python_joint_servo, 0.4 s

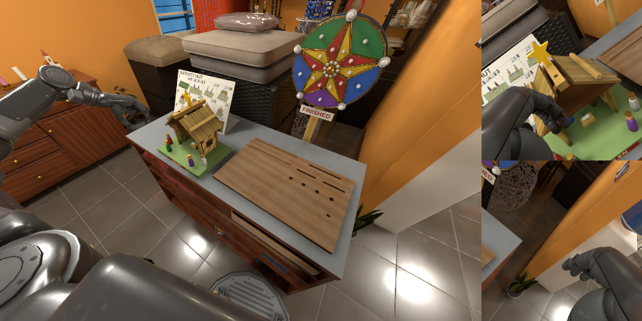R joints 7 117 23 108 -75 77 -143, 381 -396 462, 0 0 -100, 98 -17 0, 96, tips 15 -12 123, 21 106 124, 4 106 125, -13 107 122, -28 104 102. L joints 83 87 -75 69 125 -69 -46, 431 571 261, 9 -20 -98, -90 41 -16, 38, tips 15 -20 124, 24 -73 125, 6 -74 125, -10 -40 66, -21 -39 59. Torso joints 337. Base. Head 20 46. Camera 72 29 609, 64 24 -73, 34 -94 0
right.servo_j([0.127, 2.047, 0.407, 1.877, -1.318, 1.345, -2.502])
right.gripper.move(0.096)
right.move_thumb(0.015, -0.012, 0.123)
right.move_index(0.021, 0.106, 0.124)
right.move_middle(0.004, 0.106, 0.125)
right.move_ring(-0.013, 0.107, 0.122)
right.move_little(-0.028, 0.104, 0.102)
left.servo_j([1.453, 1.523, -1.310, 1.201, 2.185, -1.198, -0.807])
left.gripper.move(0.038)
left.move_thumb(0.015, -0.020, 0.124)
left.move_index(0.024, -0.073, 0.125)
left.move_middle(0.006, -0.074, 0.125)
left.move_ring(-0.010, -0.040, 0.066)
left.move_little(-0.021, -0.039, 0.059)
torso.move(0.337)
base.move(0.000, 0.000, 0.000)
head.move(0.349, 0.804)

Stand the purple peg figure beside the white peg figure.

left.servo_j([1.560, 1.463, -1.193, 0.973, 2.121, -1.451, -1.048])
left.move_index(0.024, -0.072, 0.125)
head.move(0.348, 0.803)
